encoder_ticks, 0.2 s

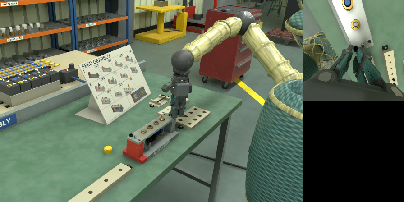R joints 123 28 76 122 -63 -78 36, 524 38 934, 0 -1 -100, 78 -62 0, 12. Torso joints 452. Base. Camera -39 1022 1527, 52 -73 -44, -80 -60 4
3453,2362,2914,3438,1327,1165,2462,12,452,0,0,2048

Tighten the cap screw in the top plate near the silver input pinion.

3490,2343,2875,3439,1351,1204,2713,0,453,0,0,2048
